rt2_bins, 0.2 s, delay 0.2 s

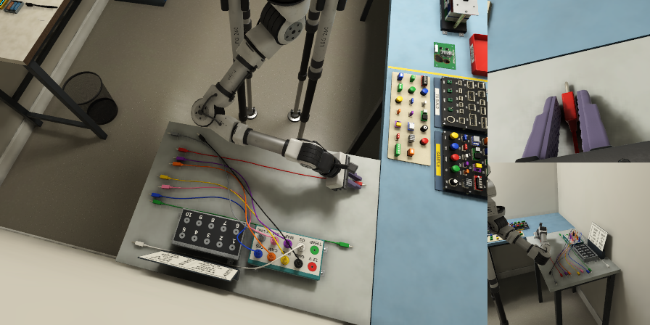R 621 268 15, 12 77 -62, 99 -16 -1, 19. Base. Camera 967 -36 952, -39 -7 -92, -6 100 -5

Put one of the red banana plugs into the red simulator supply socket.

0 128 128 128 127 128 127 255 128 128 128
